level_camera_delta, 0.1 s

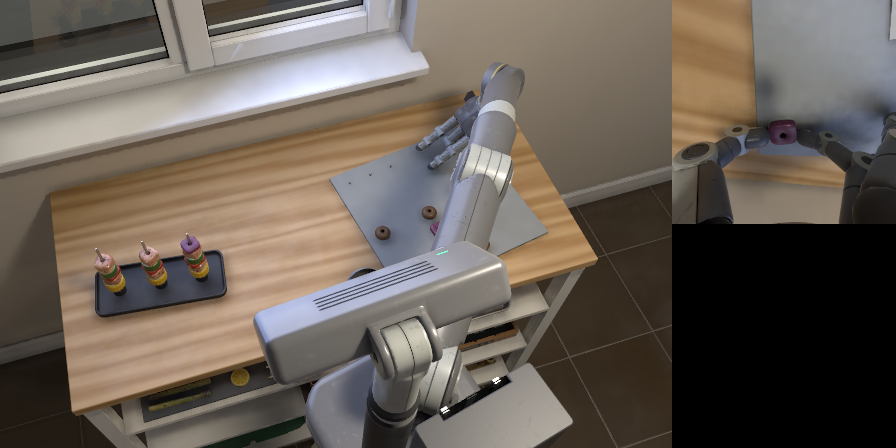R 340 1413 1176, -16 97 19, -87 -4 -50, 32, tips 0 -30 158, 30 124 157, 0 26 161, -30 125 157. Base. Camera 2266, 0 84 54, 100 0 0

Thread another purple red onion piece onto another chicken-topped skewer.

R499503499500500501484t500503498i500493506m500493496r500493506 B500500500
